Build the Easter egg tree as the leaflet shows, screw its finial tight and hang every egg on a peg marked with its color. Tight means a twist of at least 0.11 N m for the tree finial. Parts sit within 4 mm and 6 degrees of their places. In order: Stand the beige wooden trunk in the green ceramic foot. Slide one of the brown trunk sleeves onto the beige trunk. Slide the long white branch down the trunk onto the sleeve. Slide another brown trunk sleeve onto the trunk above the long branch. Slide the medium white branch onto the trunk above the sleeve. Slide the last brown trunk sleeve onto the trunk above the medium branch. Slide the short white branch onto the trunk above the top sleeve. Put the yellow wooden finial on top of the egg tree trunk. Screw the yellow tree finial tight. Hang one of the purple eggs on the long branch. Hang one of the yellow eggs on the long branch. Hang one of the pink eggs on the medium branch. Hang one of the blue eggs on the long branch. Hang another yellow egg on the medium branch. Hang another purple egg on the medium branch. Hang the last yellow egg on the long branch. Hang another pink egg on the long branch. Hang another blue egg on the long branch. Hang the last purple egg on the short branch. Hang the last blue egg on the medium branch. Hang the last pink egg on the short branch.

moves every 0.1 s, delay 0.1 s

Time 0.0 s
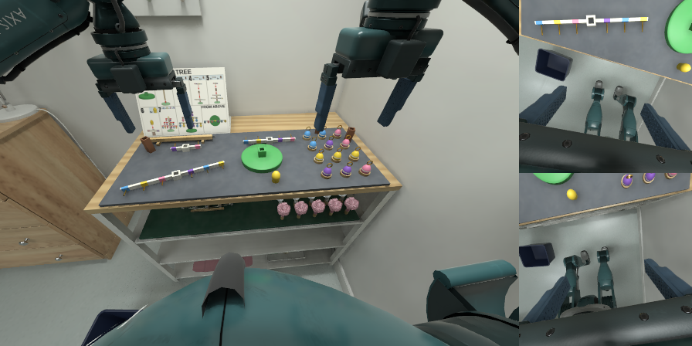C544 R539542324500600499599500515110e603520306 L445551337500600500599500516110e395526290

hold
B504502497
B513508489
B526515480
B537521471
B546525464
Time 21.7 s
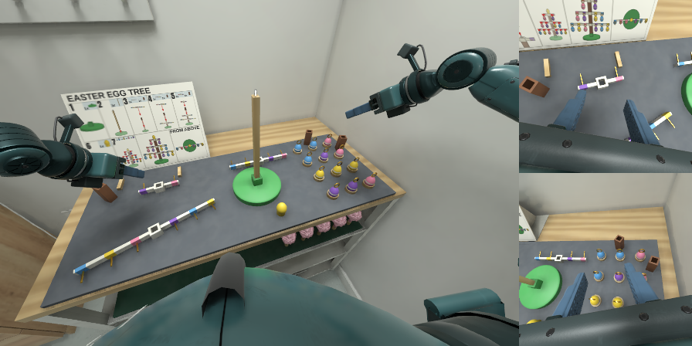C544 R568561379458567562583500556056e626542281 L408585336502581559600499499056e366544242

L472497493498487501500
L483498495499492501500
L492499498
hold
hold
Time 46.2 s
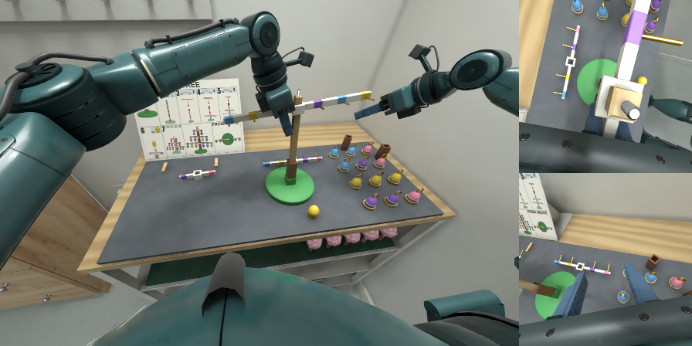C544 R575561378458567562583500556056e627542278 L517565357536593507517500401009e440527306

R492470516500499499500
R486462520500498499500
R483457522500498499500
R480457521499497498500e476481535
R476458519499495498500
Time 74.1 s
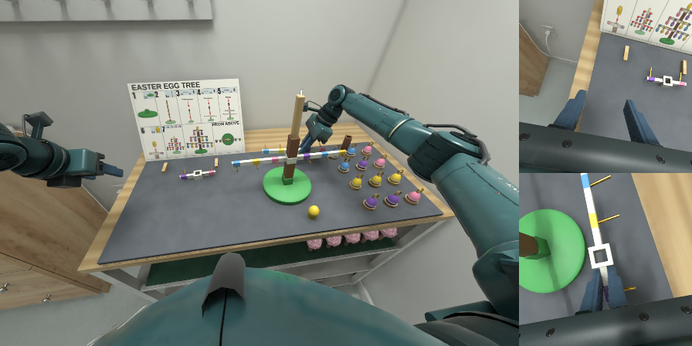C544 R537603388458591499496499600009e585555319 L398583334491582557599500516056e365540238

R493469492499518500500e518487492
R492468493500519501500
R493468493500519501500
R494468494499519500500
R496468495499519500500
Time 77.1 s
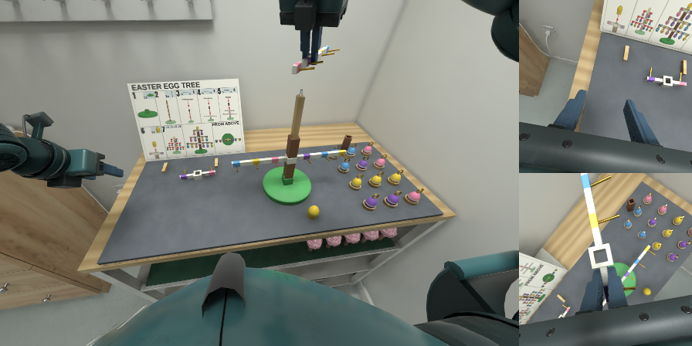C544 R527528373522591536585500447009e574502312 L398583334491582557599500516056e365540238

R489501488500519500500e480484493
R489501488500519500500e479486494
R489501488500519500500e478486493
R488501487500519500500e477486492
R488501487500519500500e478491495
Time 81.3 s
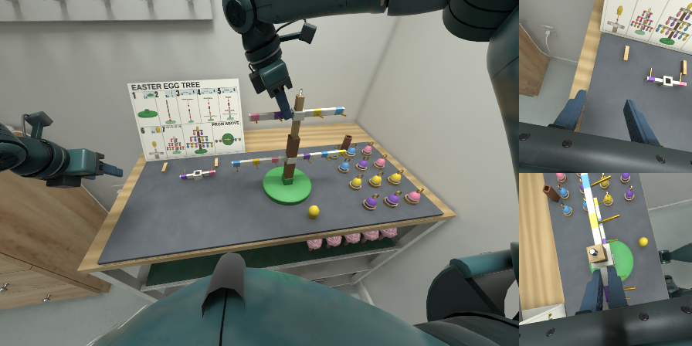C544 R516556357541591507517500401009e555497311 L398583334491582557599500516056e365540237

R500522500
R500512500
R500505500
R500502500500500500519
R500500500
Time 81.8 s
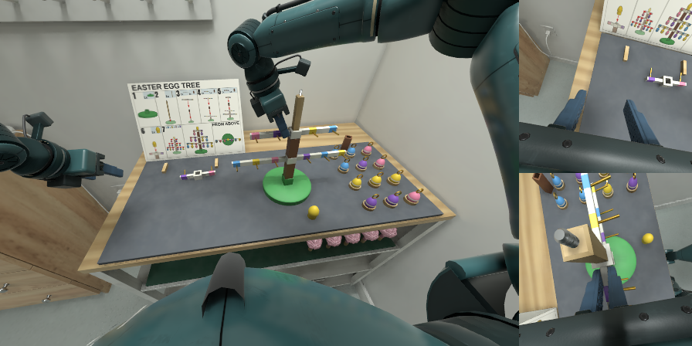C544 R516567357541591507518500402009e555501314 L398583334491582557599500516056e365540238

hold
hold
hold
hold
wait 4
R491491498
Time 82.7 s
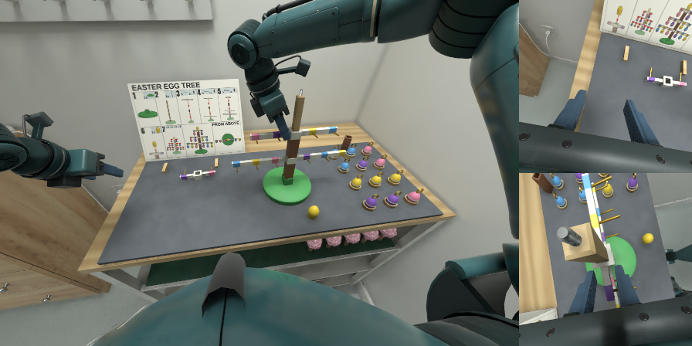C544 R516567357541591507518500402028e555501314 L398583334491582557599500516056e365540238

R482482497
R479478499
R482479503500499500500
R491483512500498500500
R501488521501497500500
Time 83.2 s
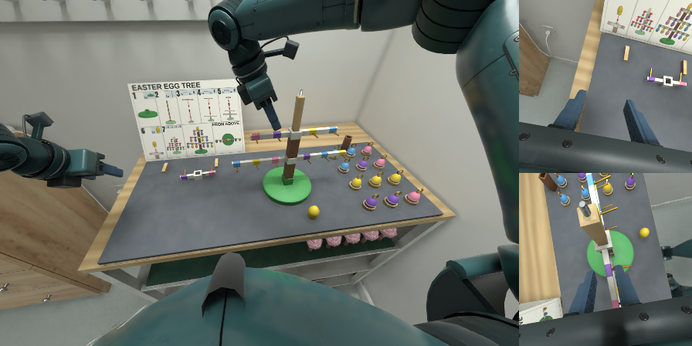C544 R508559357541591507518500402028e548499313 L398583334491582557599500516056e365540238

R511491532501496500500
R519492541501495499500e493510505
R526492542501493499500e497509505
R531492538501492499500e506507505
R540492532502491499500e519501503
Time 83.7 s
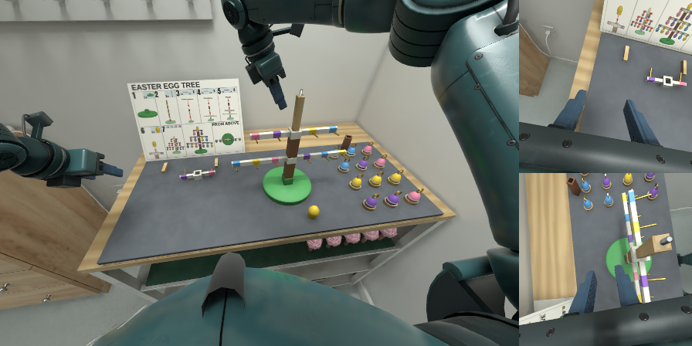C544 R514553375541590512527500404028e545503315 L398583334491582557599500516056e365540237

R546492525503489498500e531495499
R549492516503488498500e540491495
R550492510502488498526
R551495505502488498500e551497491
R552498504502487498500
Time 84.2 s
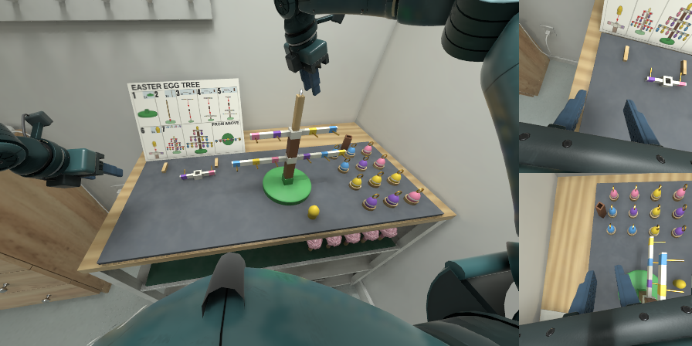C544 R539549387540589523546503411028e562501314 L398583334491582557599500516056e365540238

R550504505502485498500e552507489
R547512506502484497500e550514489
R543520509503483497500
R538526511503483498500
R533531512503483498500
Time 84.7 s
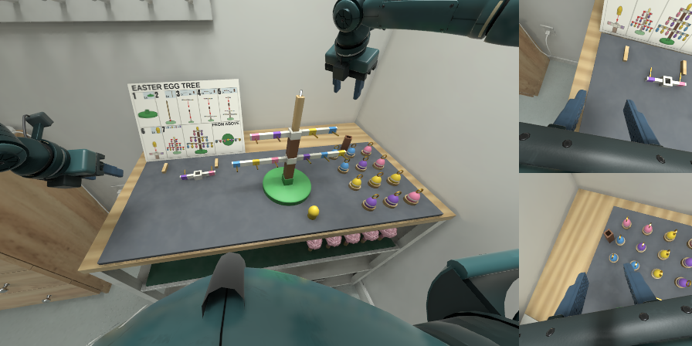C544 R565553391535586538569504428054e589507308 L398583334491582557599500516056e365540238

R528534513503483497500
R526537514502482497500e525528493
R523539515503482497500
R521541516503482498500
R518542516503482498500
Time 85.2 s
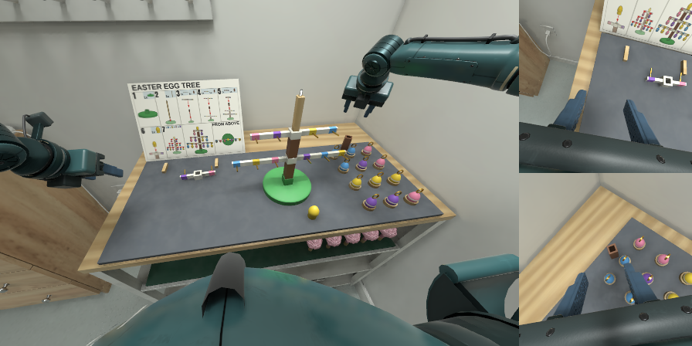C544 R581572398524582552589503455054e604520304 L398583334491582557599500516056e365540238

R517543515503483498500
R515543515503484498500e504519501
R512535512503487498500
R507524508502491498500
R504512504501495499500
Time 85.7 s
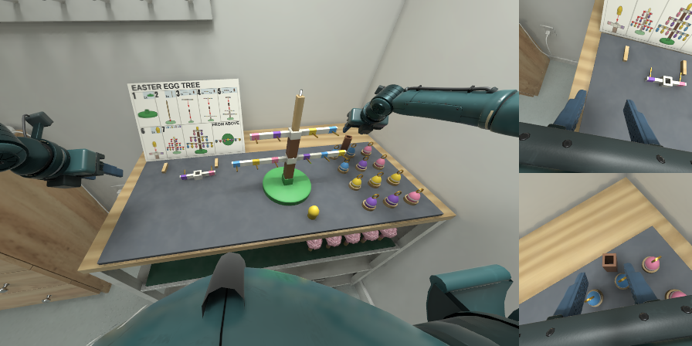C544 R589595406509578561599501485054e608531304 L398583334491582557599500516056e365540237

R501504502
hold
hold
hold
hold
R499500500500504500500
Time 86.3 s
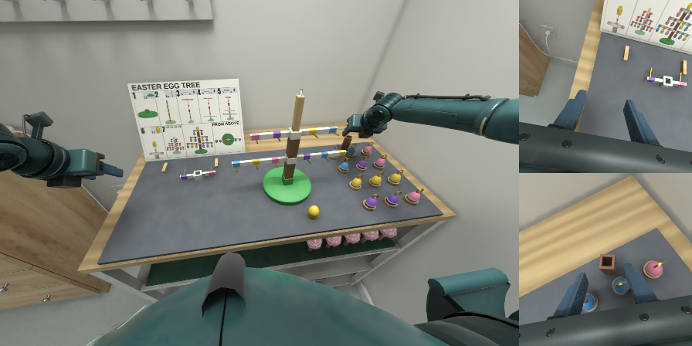C544 R591598407507578563599500489054e608533304 L398583334491582557599500516056e365540238

R499500500500508501500
R498499500500512500500
R498499500500514500500e493503507
R498500501500512500500
R501503502500510500500
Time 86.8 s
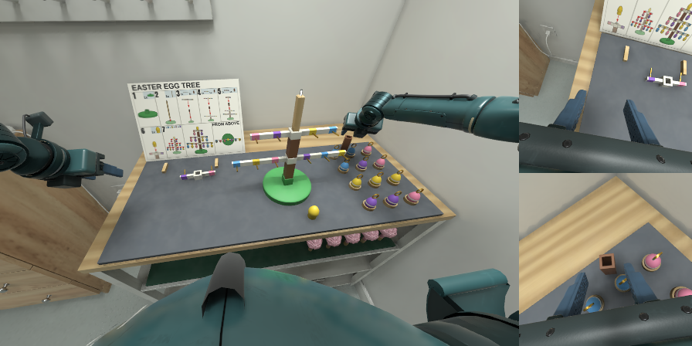C544 R590598407518578560596500471054e606533306 L398583334491582557599500516056e365540238

R502510507500506500500
R504516511
R504520513500501500500
R505520513
R505519512
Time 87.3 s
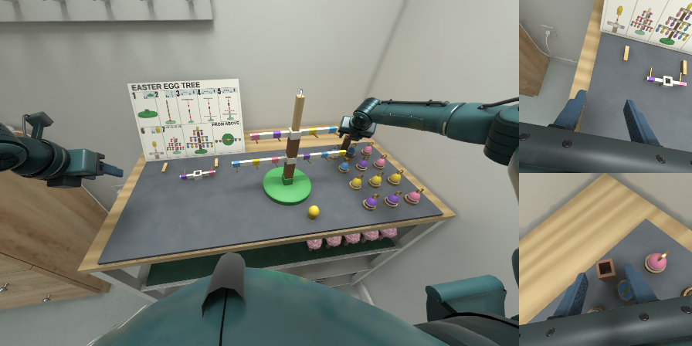C544 R591605412523578558593500463054e600537311 L398583334491582557599500516056e365540238

R504516510
R502509506
hold
hold
R501500499500500500460
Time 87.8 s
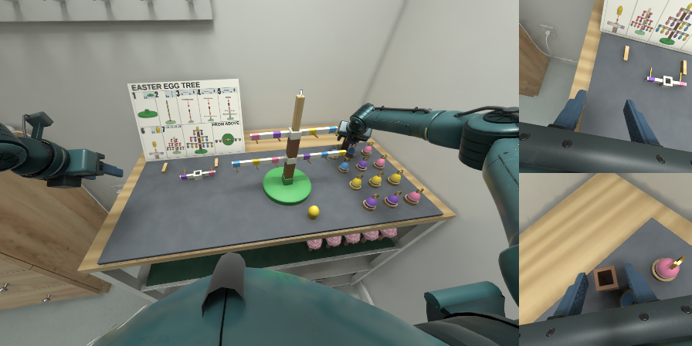C544 R593611416523578558593500463054e596542315 L398583334491582557599500516056e365540238

R501500500500500500460
R500500500500500500460
R500500500500500500460
hold
hold
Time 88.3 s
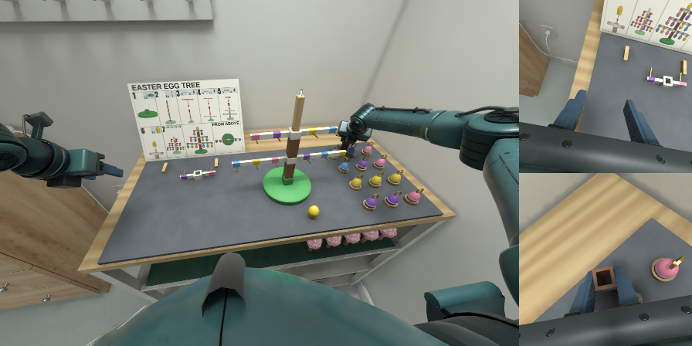C544 R593611415523578559593500463027e596542314 L398583334491582557599500516056e365540238

R500498500
R499485500500499500500
R497471500500498500500
R493468502500495500500e504482495
R488473503500491500500
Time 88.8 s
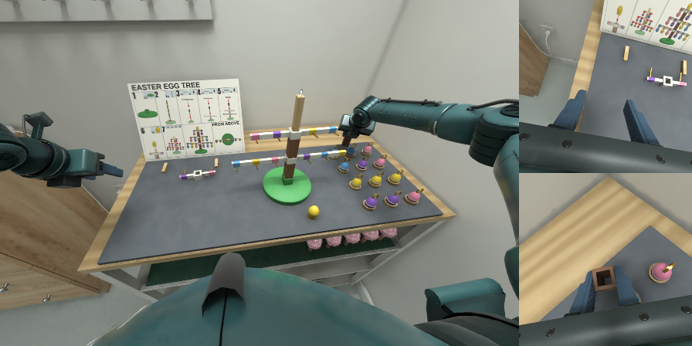C544 R592603416522578559594500465027e597539313 L398583334491582557599500516056e365540238

R482478505500486500500
R478482506500483500500
R476484506500481500500
R475483505500481500500
R476482504500481500500
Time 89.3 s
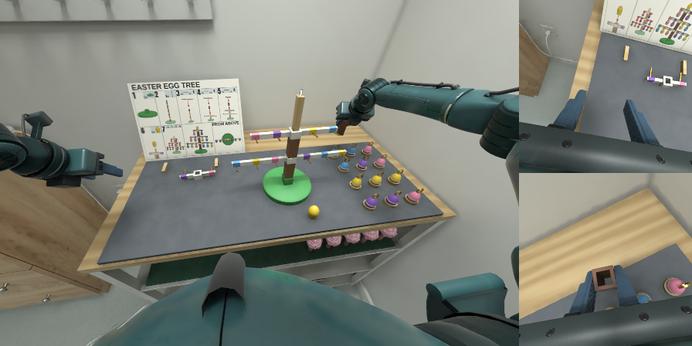C544 R581591418504578563600500494027e598535312 L398583334491582557599500516056e365540238

R476480502500480500500
R476478498500480500500
R478475494500481500500
R479471490500481500500
R480469486500481500500e505489495
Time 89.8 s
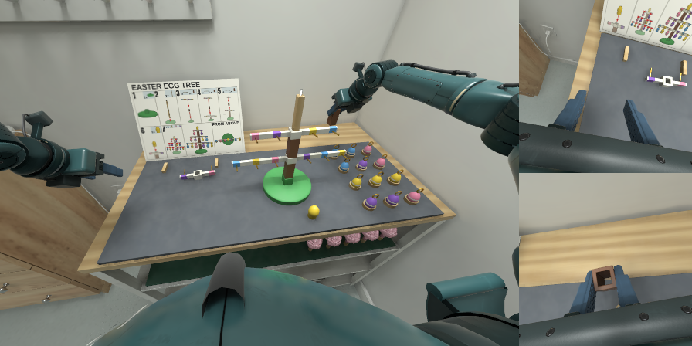C544 R568579417481578560595500530027e598534312 L398583334491582557599500516056e365540238

R482466481500481500500
R484463477500480500500
R485460473500480500500
R485458469500481500500
R485458467499481500500
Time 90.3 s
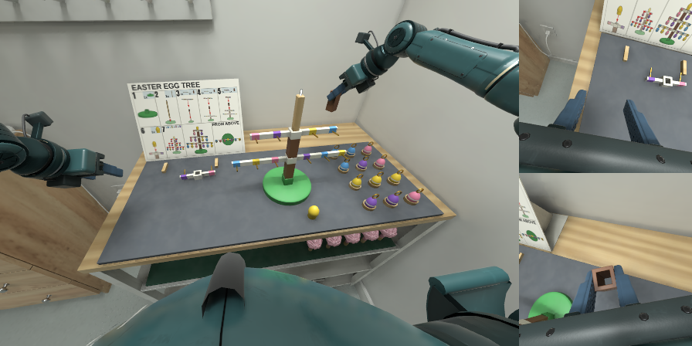C544 R559559405461578549578500562027e603529308 L398583334491582557599500516056e365540238

R484461468499481500500e503488494
R482465469500481500500e501487496
R481469470500480500500e499489497
R479472470500480500500
R477476471499481500500
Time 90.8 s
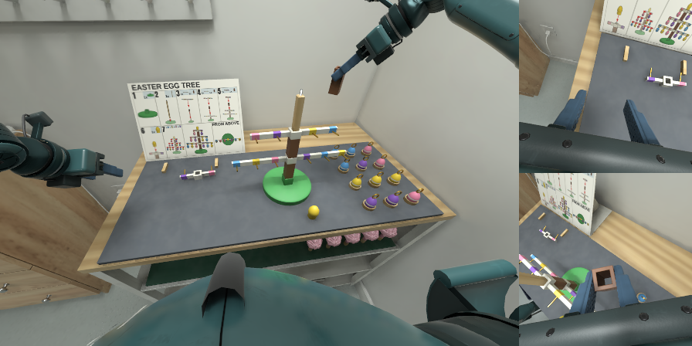C544 R550539388445578532550500586027e605522304 L398583334491582557599500516056e365540238

R476479472499481500500
R476481473500481500500
R474483473500481500500
R473485473500481500500
R474486474500481499500e487491506
